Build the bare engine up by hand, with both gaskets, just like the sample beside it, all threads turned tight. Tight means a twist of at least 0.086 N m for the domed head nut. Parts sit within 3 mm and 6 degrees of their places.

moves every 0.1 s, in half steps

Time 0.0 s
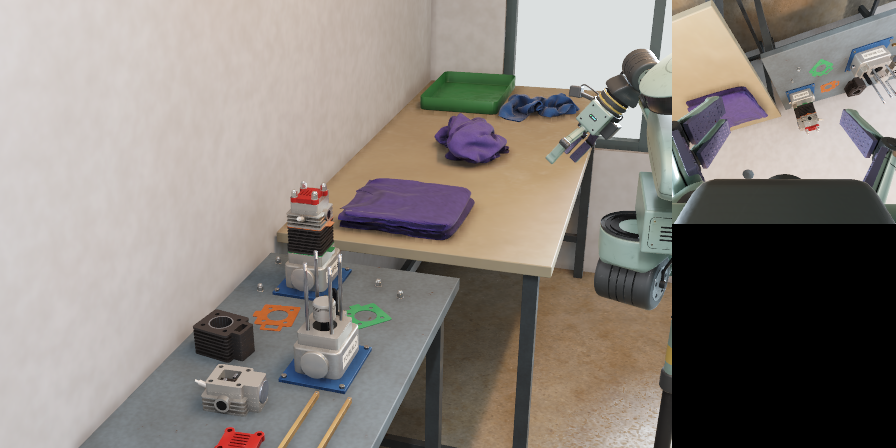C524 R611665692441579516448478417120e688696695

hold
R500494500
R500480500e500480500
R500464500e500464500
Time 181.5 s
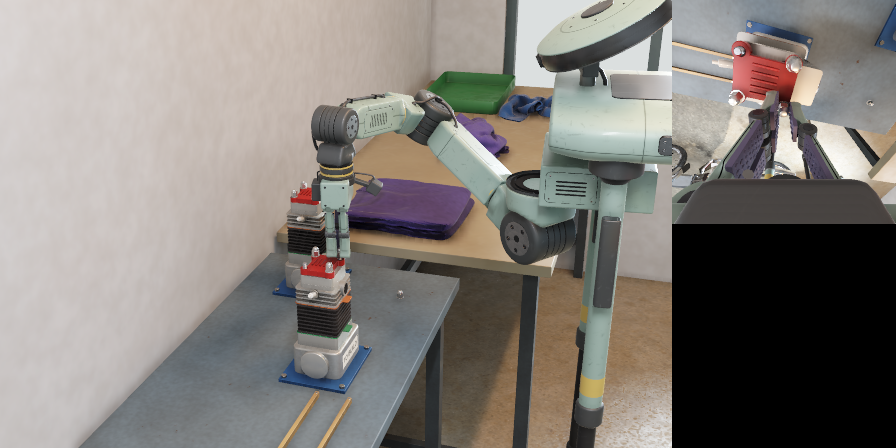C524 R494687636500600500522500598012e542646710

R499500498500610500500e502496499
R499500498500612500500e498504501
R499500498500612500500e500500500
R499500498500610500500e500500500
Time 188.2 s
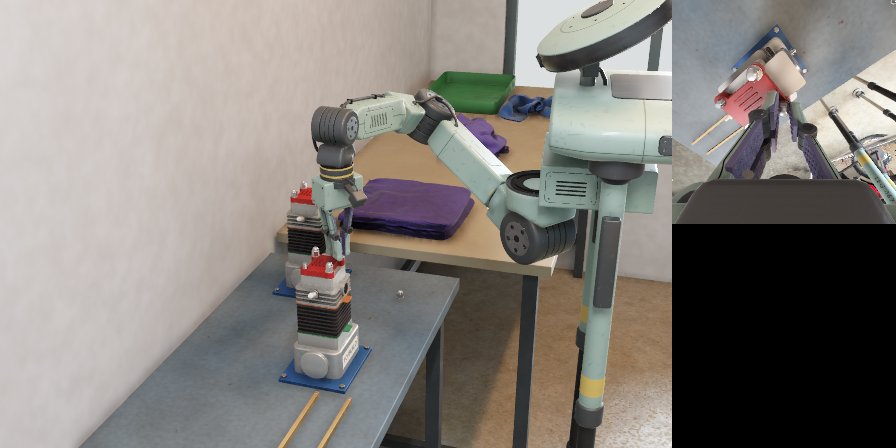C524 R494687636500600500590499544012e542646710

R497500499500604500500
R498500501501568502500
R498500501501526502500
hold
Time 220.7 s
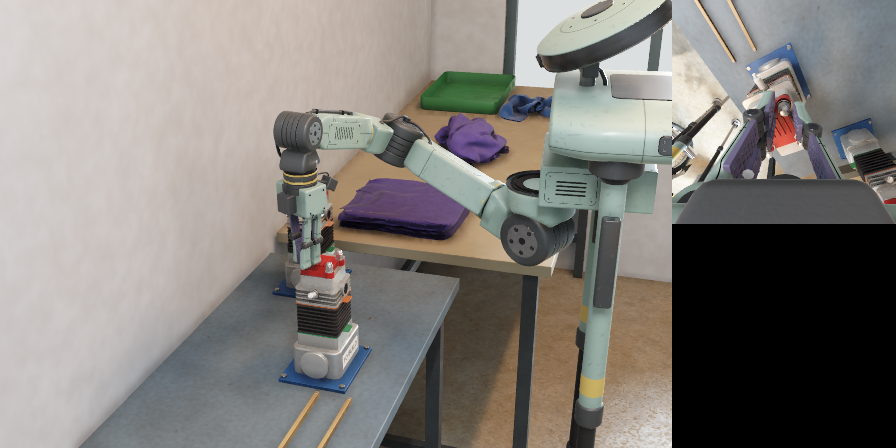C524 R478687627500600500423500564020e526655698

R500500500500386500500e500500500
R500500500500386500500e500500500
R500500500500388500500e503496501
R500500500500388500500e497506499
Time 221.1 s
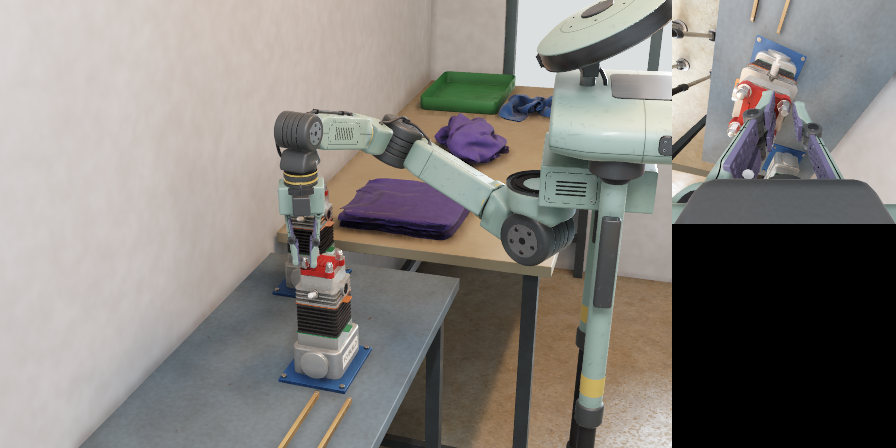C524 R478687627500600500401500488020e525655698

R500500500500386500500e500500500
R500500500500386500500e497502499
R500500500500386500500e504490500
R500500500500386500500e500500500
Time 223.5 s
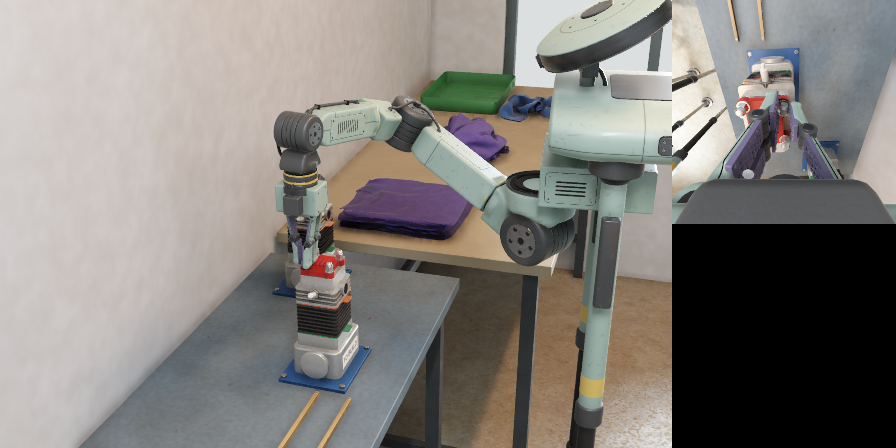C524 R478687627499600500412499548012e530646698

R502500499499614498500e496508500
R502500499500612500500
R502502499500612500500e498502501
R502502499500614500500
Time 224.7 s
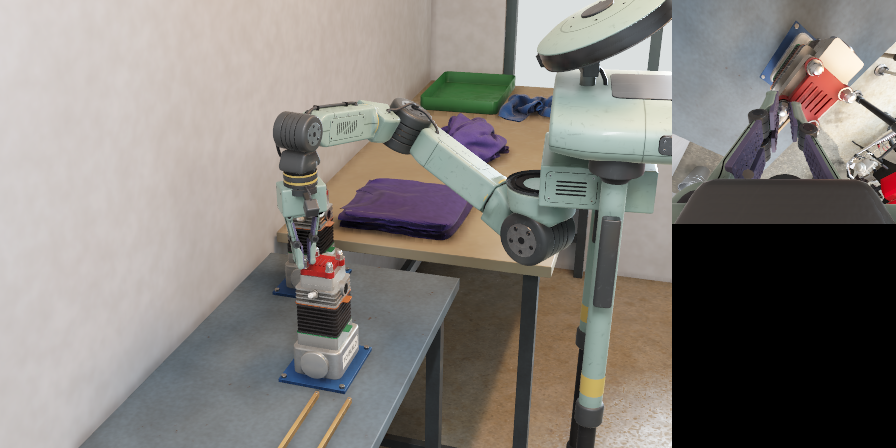C524 R478687627500600500598500519012e530646698

R498502501500568500500
R498500501500528500500
hold
hold
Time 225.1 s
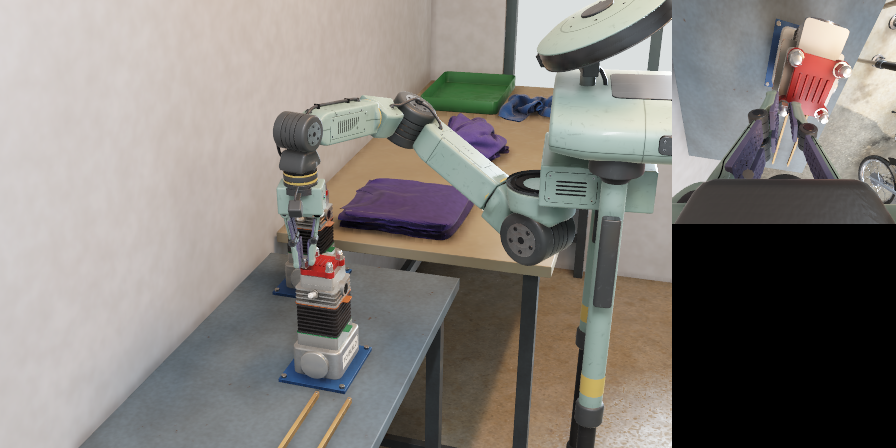C524 R478687627500600500599500489012e532644698

R498500501501454502510
R498500501500408500508
R498500501500388500500e477542503
R500502500500386500500
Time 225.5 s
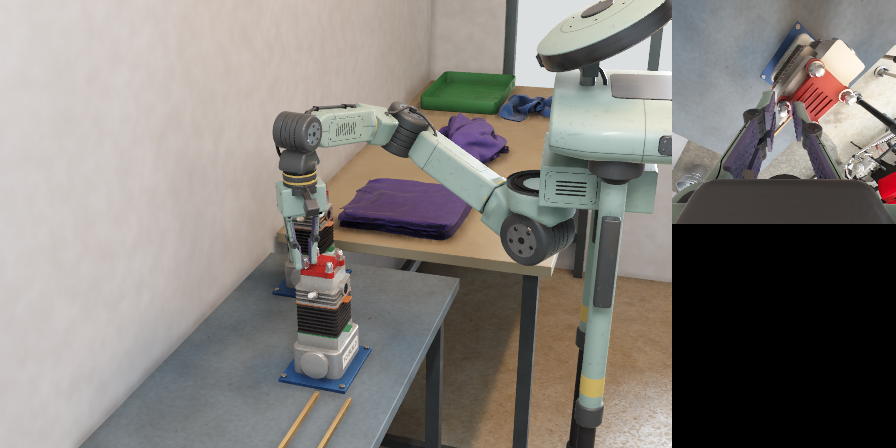C524 R478687628500600500592500540020e528650699

R501500497500388500500e480536500
R501500497500388500500e486524497
R500500500500386500500e497506499
R500500500500386500500e496510500
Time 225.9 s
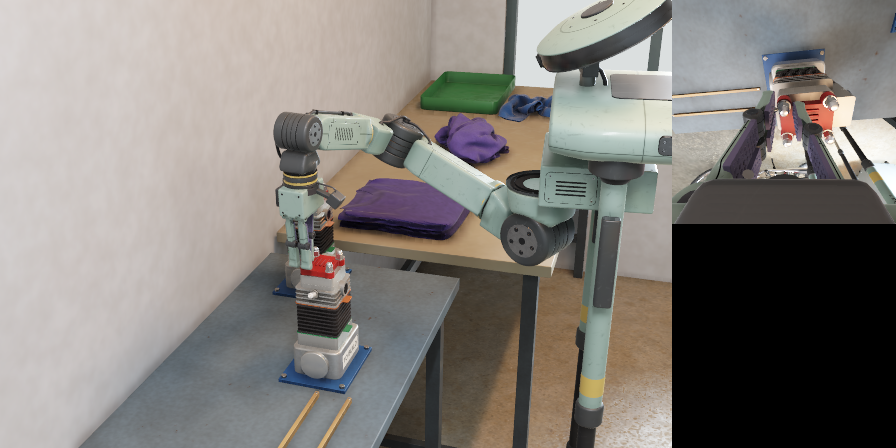C524 R478687627500600500533500594020e526655698

R500500500500390500500e500498500
R500502500500390500500e500500500
R501500502500388500500e504492500
R500500500500384500500e497504499
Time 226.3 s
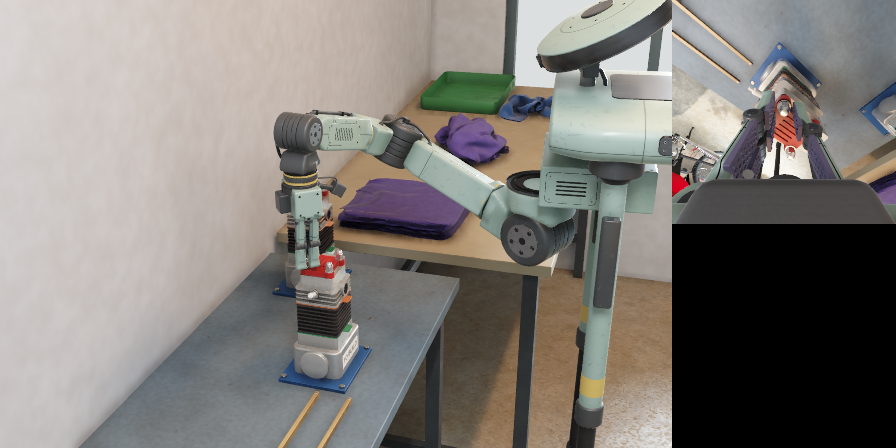C524 R478687627500600500455500589020e526655699

R500500500500386500500e502494499
R499500498500386500500e497502499
R500500500500386500500e500500500
R500500500500384500500e500502500
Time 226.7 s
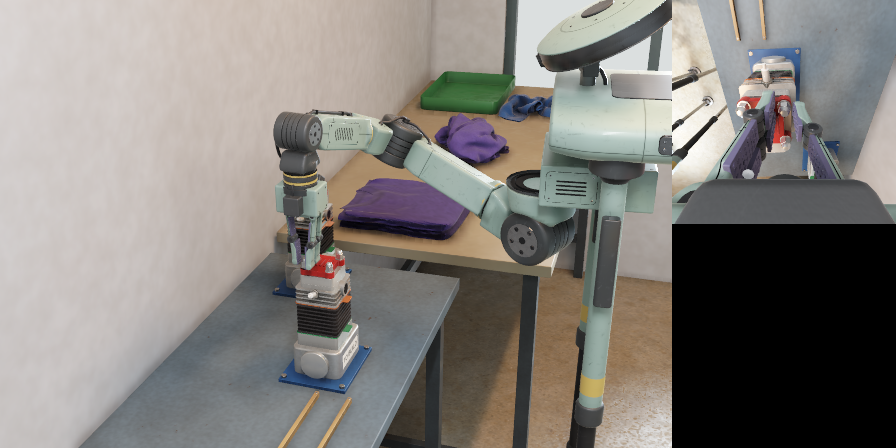C524 R478687627500600500404500528020e525655698

R500500500500386500500e503496501
R500498500500390500500e500498500
R500500500500386500500e498506501
R500502500500384500500e500502500
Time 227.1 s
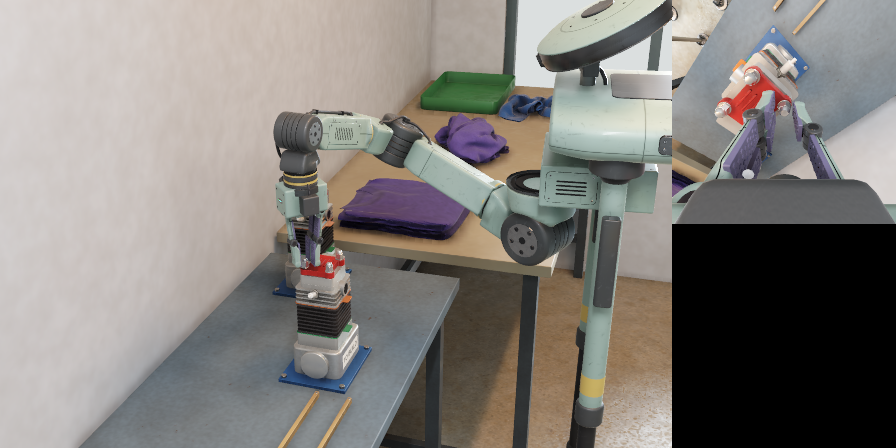C524 R478687627500600500414500448020e525655698

R500500500500388500500e500500500
R500498500500388500500e503494501
R500500500500386500500e497506499
R500502500500390500500e503498501
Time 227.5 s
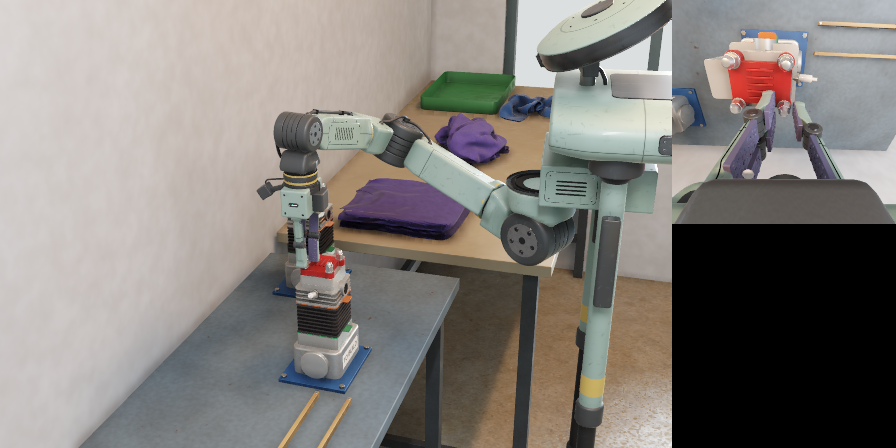C524 R478687627500600500479500402020e525655698

R500500500500388500500e498504501
R500498500500396500488
R500500500499434498500e490518498
R500502500499484498500
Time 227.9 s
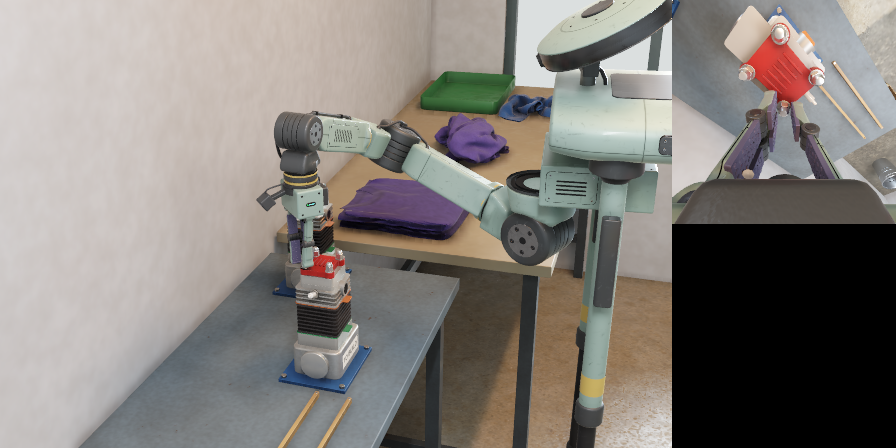C524 R478687627500600500545500411013e524658698

R501500502500544500500
R501500502501588502500e517470504
R501500502500610500500
R501500502502616499500e522458499
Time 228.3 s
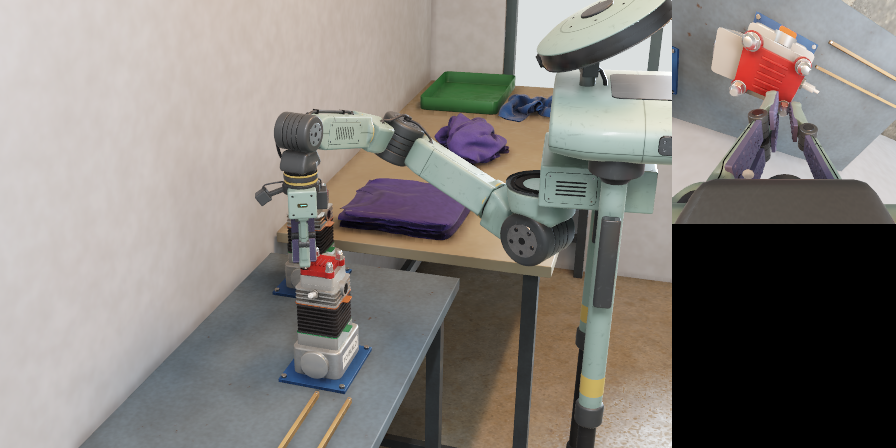C524 R478687627500600500497500400012e526653699

R501500502502614499500
R501500502502616499500
R501500502500614500500e510482498
R501500502500614500500
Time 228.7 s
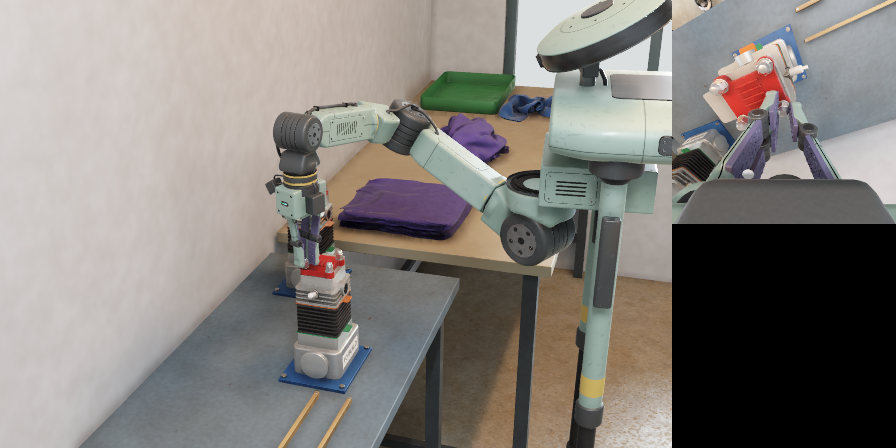C524 R478687627500600500425500434012e530647698

R501500502500614500490e502496499
R501500502502616499500
R503500501502616499500e497502499
R503500501500614500500e494510502
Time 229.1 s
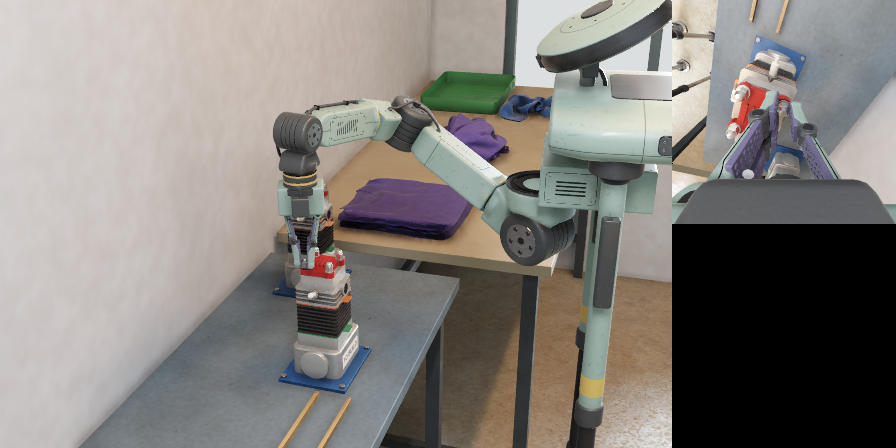C524 R478687627500600500400500509012e530646698

R503500501500614500500
R502500499500612500500e500500500
R502500499500614500500e500500500
R502500499500612500500e498504501
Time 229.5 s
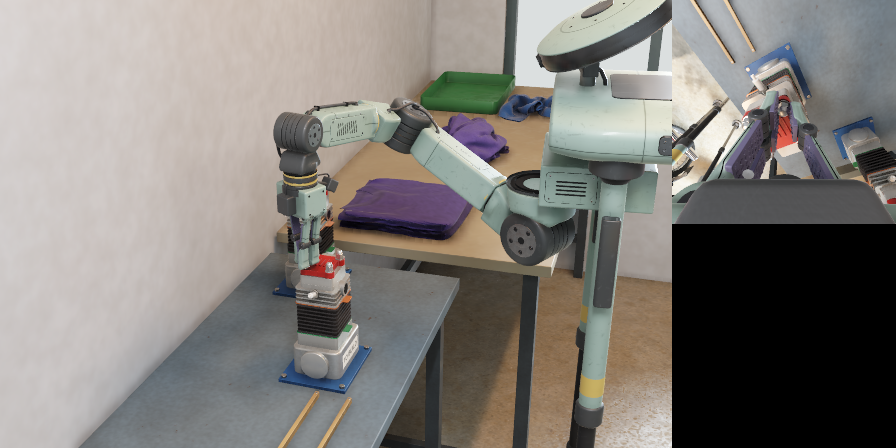C524 R478687627500600500439500579012e530646698

R502500499500612500500
R502500499500612500500e498506501
R500500500500612500500
R500500500500612500500e496506502
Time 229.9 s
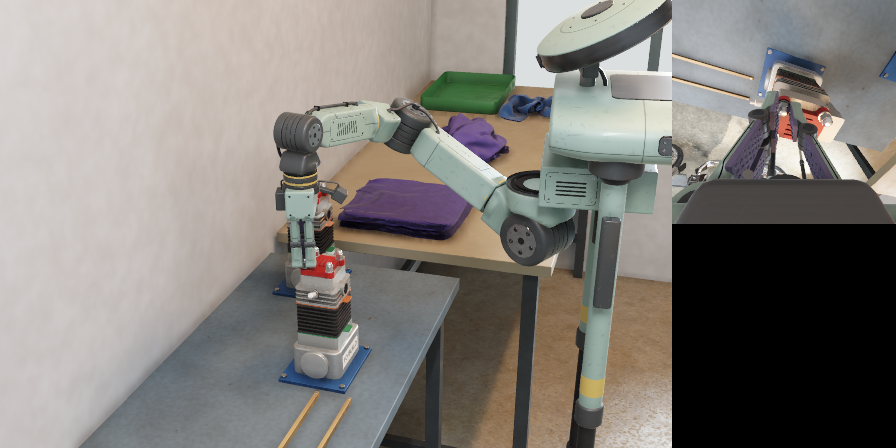C524 R478687627500600501516499599012e530646698

R500500500500612500500
R500500500500614500500e498504501
R500500500500614500500e500502500
R500500500500614500500e496508502
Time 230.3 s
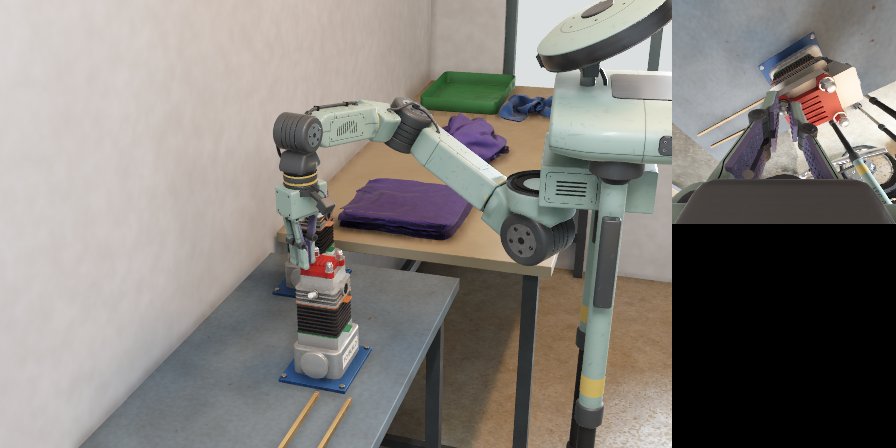C524 R478687627501600500582499557012e530646698

R500500500501614502500
R500500500501608502500
R500500500500568500500
R498500501500528500500
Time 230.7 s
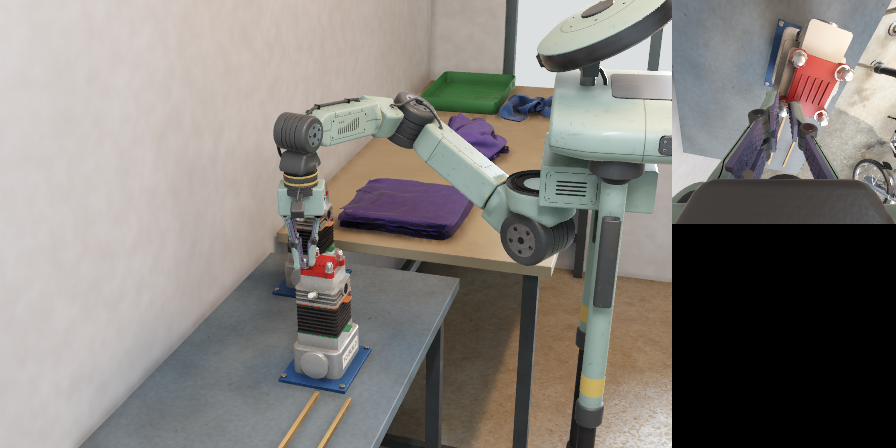C524 R478687627500600500600500491012e532643698

hold
hold
R498500501500454500510
R498500501500408500508e482534503
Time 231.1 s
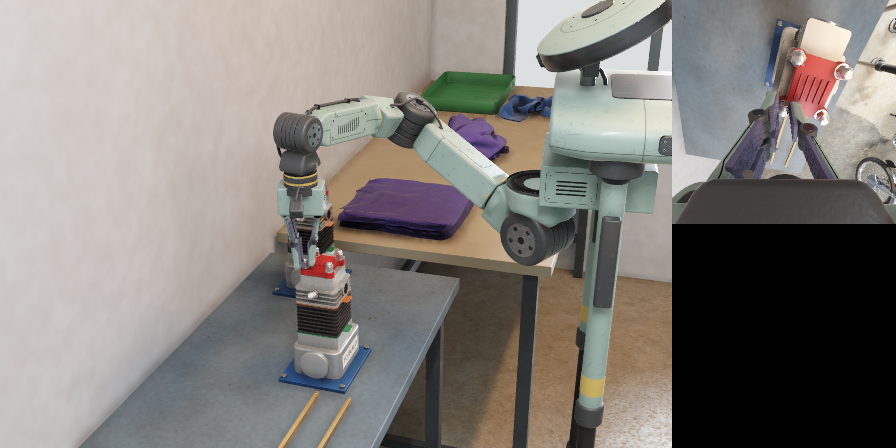C524 R478687627500600500600500500012e531645698

R498500501500388500500
R500500500500388500500e479538502
R502500499500386500500
R502500499500384500500e480536500
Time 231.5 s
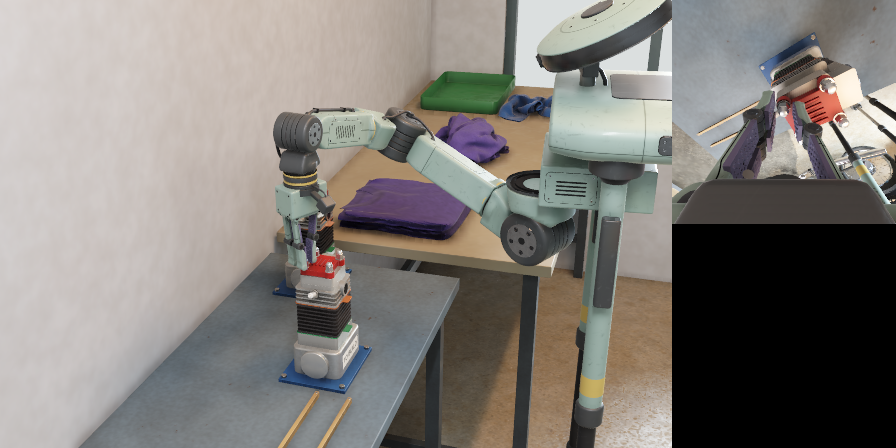C524 R478687627500600500568500573020e527653699

R500502500500388500500e491516499
R499500498500390500500e497504499
R500500500500388500500e502496499
R500500500500386500500e502498499
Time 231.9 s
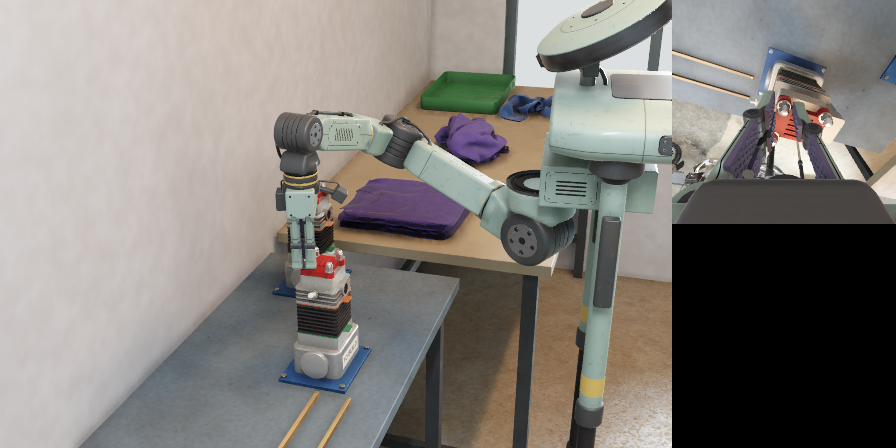C524 R478687627500600500493500600020e525655699

R500500500500388500500e502494499
R500500500500388500500e500498500
R500500500500388500500e497504499
R500500500500386500500e500502500
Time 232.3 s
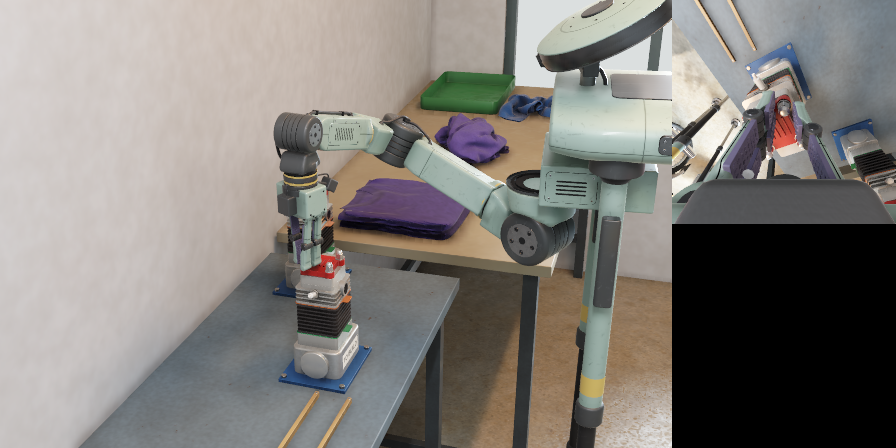C524 R478687627500600500423500563020e525655699

R500500500500388500500e500500500
R500500500500388500500e503494501
R500500500500388500500e497504499
R500500500500388500500e500500500
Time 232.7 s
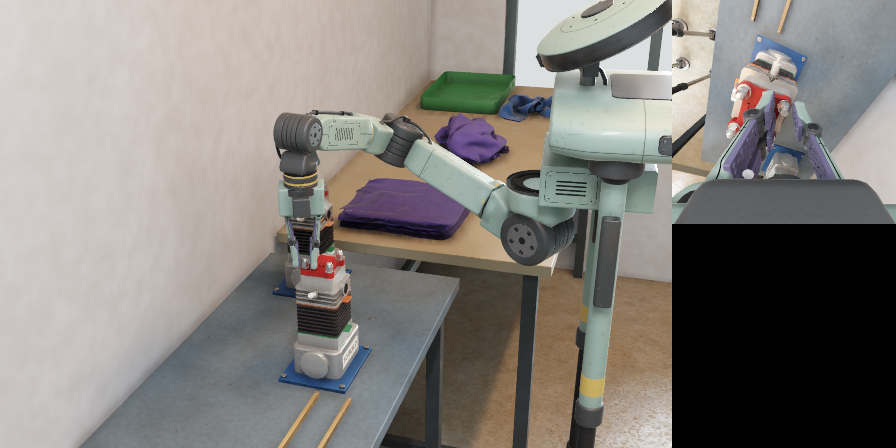C524 R478687627500600500401500487020e525655699

R500500500500388500500e497504499
R500500500500386500500e503496501
R500500500500388500500e500502500
R500500500500386500500e500500500
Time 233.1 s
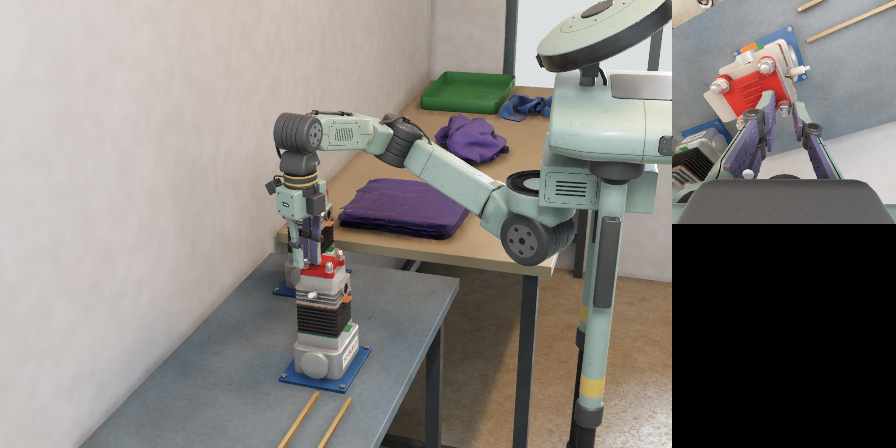C524 R478687627500600500441500419020e525655698

R500500500500386500500e500500500
R500500500500390500500e503494501
R500500500500388500500e500498500
R500500500500396500488e496510500
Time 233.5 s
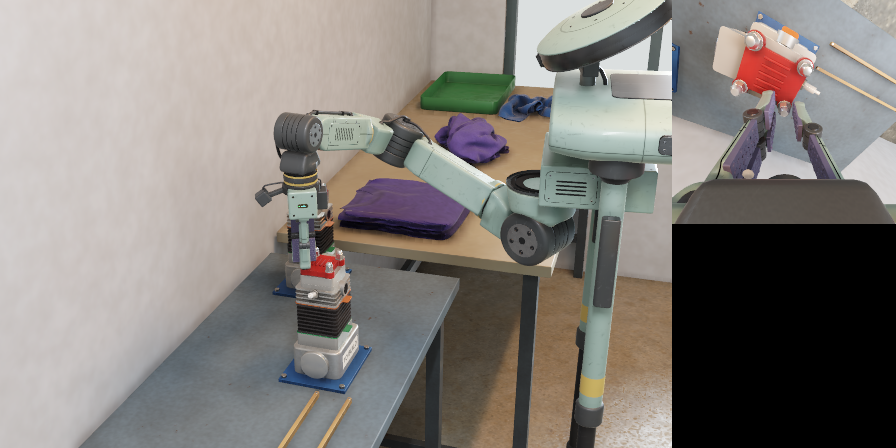C524 R478687627500600500520500402020e525655699

R500500500500436500500
R500500500500486500500
R500500500500544500500
R500500500500588500500e514474503
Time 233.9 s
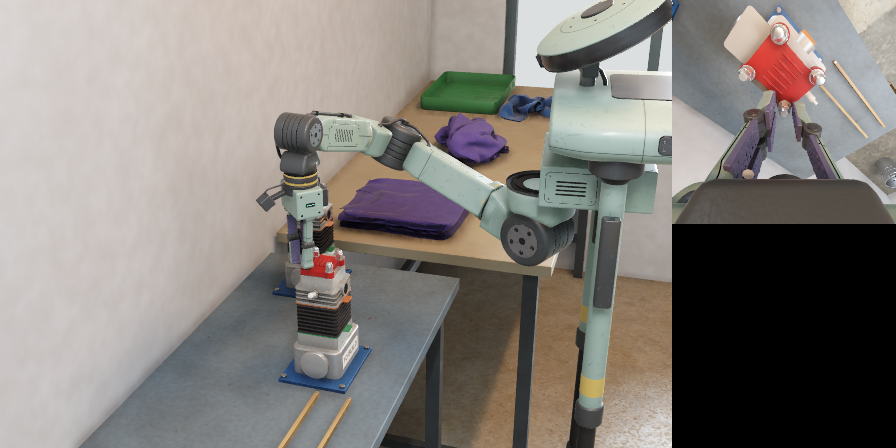C524 R478687627500600500534500406017e525656698

R500500500500608500500e520462502
R500500500500612500500e522460501
R500500500500612500500e523458499
R500500500500610500500e514474498
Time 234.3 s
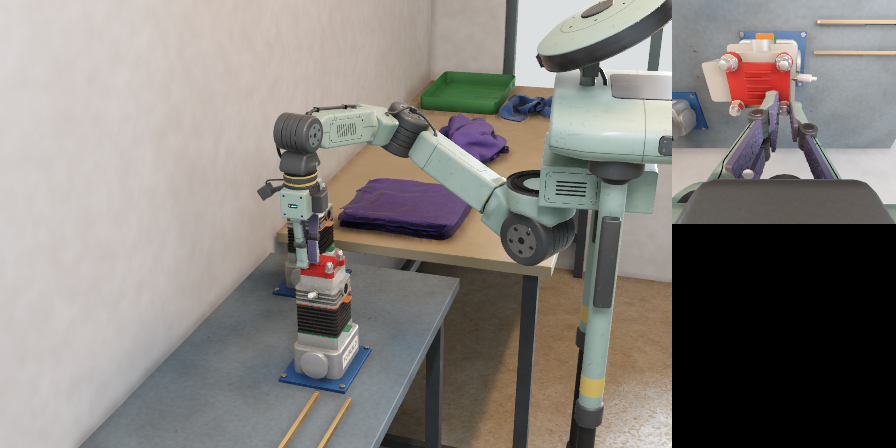C524 R478688627500600500456500410012e529648698

R500500500500612500500e506490499
R501500502500614500500e496506502
R501500502500612500500
R500500500500610500500e497502499
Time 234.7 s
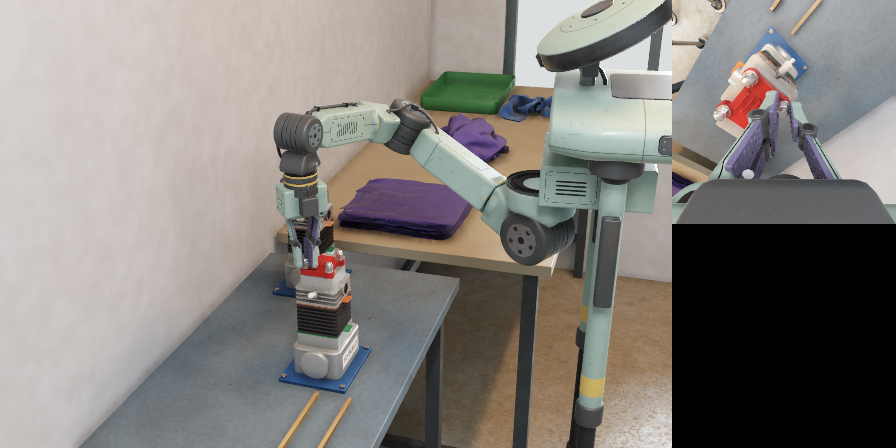C524 R478688627500600500405500470012e530647699

R500500500500612500500
R500500500500614500500e497504499
R501500502500612500500e500502500
R501500502500610500500e497504499
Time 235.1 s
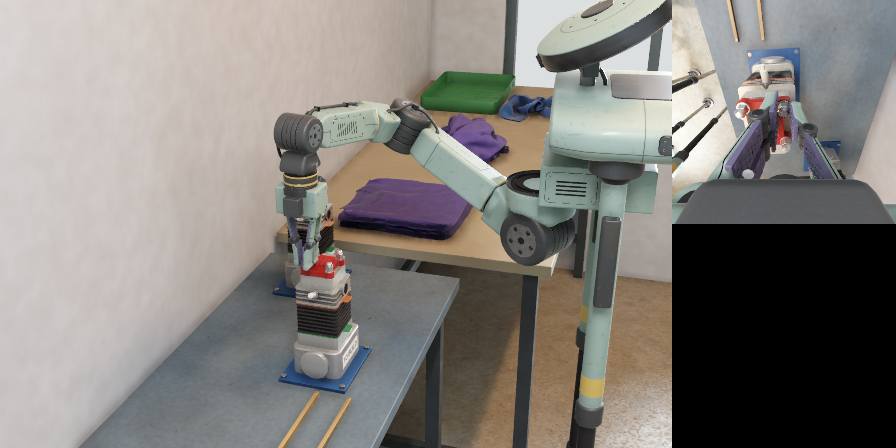C524 R478688627500600500413500549012e530647698

R500500500500612500500e502496499
R500500500500612500500e497502499
R500500500500612500500
R500500500500614500500e500500500
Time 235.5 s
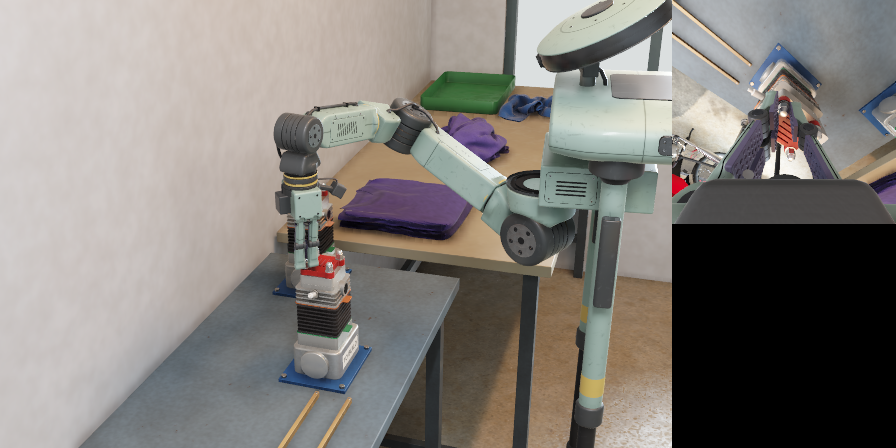C524 R478688627500600500475500597012e530646698

R500500500500612500500
R500500500500614500500e498504501
R500500500500612500500e494510502
R500500500500614500500e498504501
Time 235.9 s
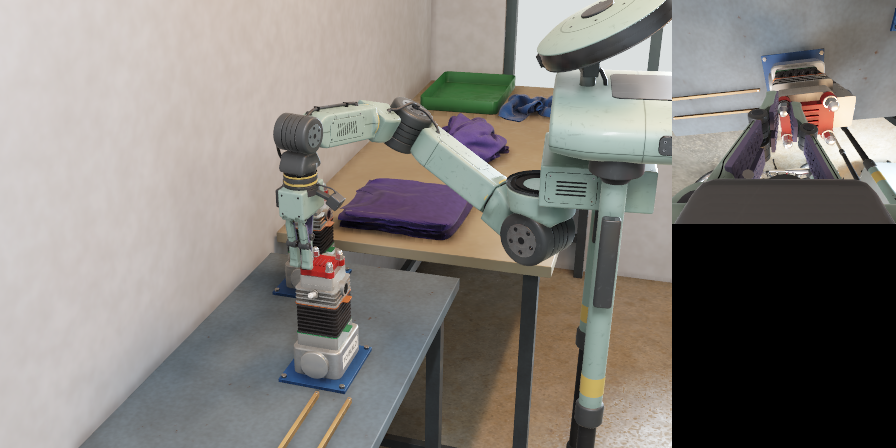C524 R478688627500600500553500585012e530647698

R500500500500614500500e500500500
R500500500500612500500e503498501
R500500500500612500500
R500500500500606500500e503496501
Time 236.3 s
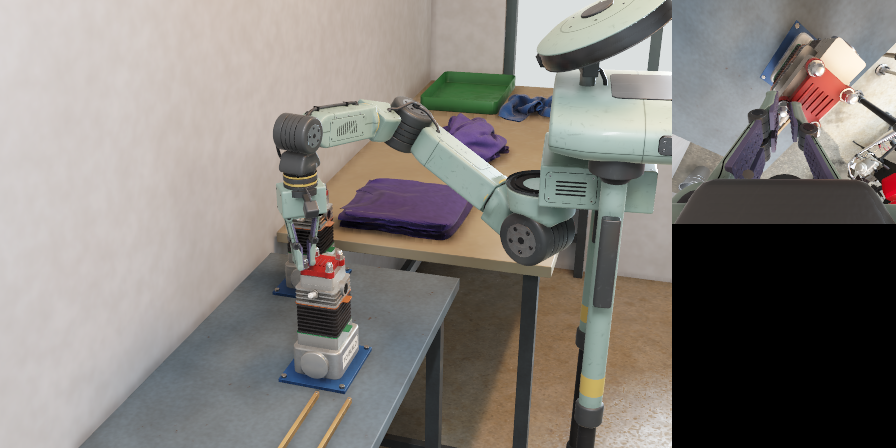C524 R478688627500600500598500518012e531645698

R500500500500566500500
hold
hold
hold
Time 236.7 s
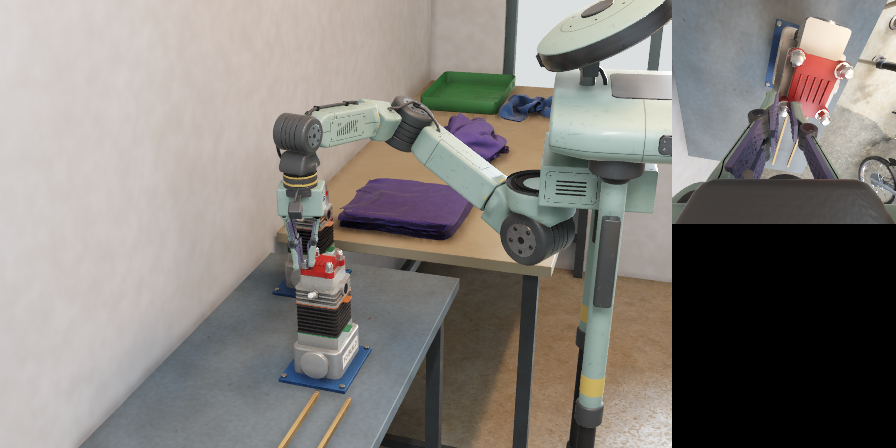C524 R478688627500600500599500489012e530646698

R500500500500454500510
R500500500500410500508
R500500500500390500500
R500500500500386500500e480540500
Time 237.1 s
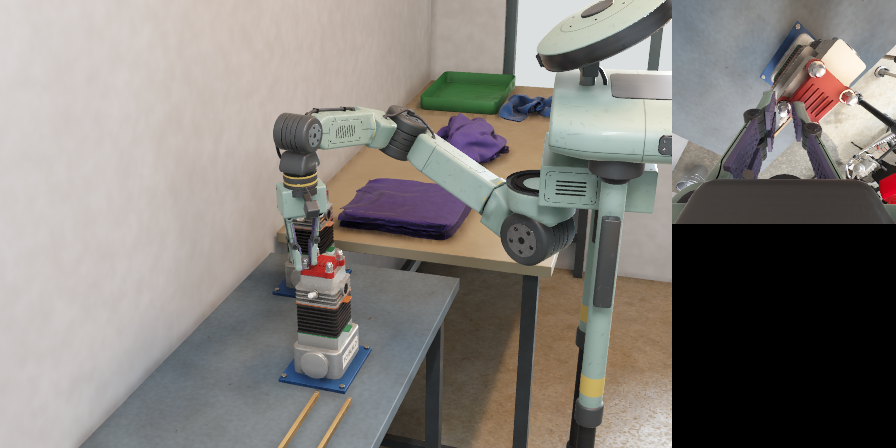C524 R478688627500600500592500540022e527652699

R500500500500388500500e487526499
R500500500500386500500e497506499
R500500500500386500500e496508500
R500502500500388500500e500500500
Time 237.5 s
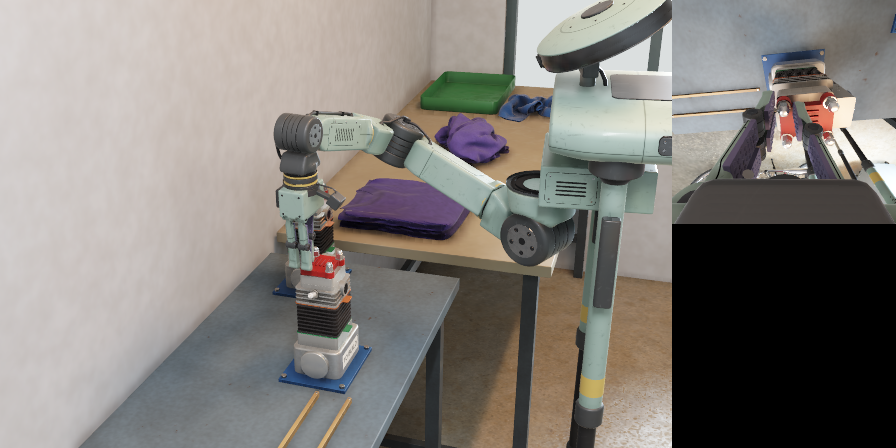C524 R478688627500600500534500594021e525656699

R499500498500388500500e500500500
R500500500500388500500e504492500
R500500500500388500500e500500500
R500500500500386500500e500500500
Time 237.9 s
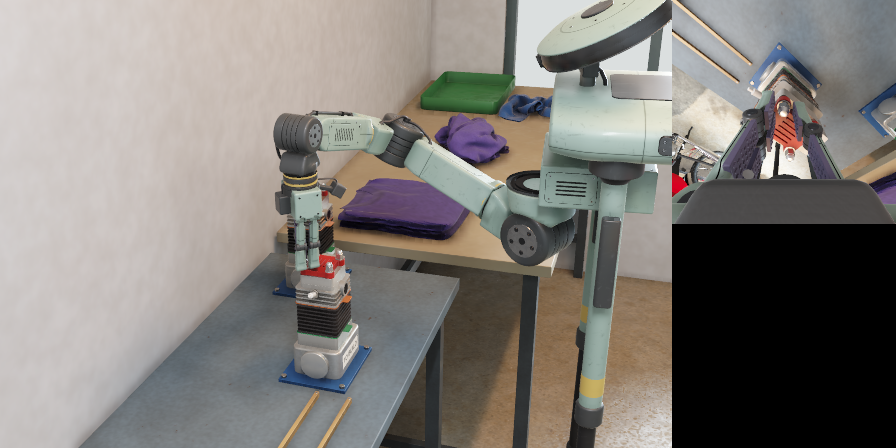C524 R478688627500600500455500589021e526655699

R500500500500386500500e497502499
R500500500500388500500e502496499
R500500500500386500500e500500500
R500500500500388500500e497506499
